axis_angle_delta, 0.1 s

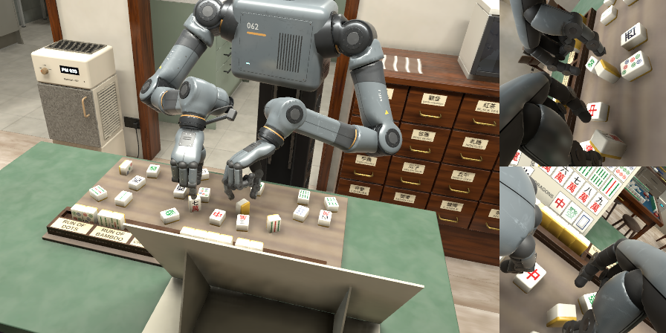R 561 -36 81, 2 3 -100, 98 18 3, 27, tips 16 17 123, 26 75 125, 6 44 75, -13 40 66. L 525 78 71, 29 14 -95, -69 71 -11, 21, tips 17 -20 124, 26 -73 125, 6 -44 75, -13 -40 67. Base. Camera 1302 377 675, -79 -29 -53, -37 93 5

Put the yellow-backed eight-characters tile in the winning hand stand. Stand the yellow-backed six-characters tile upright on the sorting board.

right position: -3.5 -1.1 0.0; rotation: -0.86 -0.33 0.39 8.3; gripper: 2.7; thumb: 0.0 0.0 0.0; index: 0.0 0.0 0.0; middle: 0.0 0.0 0.0; ring: 0.0 0.0 0.0
left position: 0.1 0.1 0.0; rotation: -0.27 0.48 -0.84 9.6; thumb: 0.0 0.0 0.0; index: 0.0 0.1 0.1; middle: 0.0 0.0 0.0; ring: 0.0 0.0 -0.1
base: 0.0 0.0 0.0
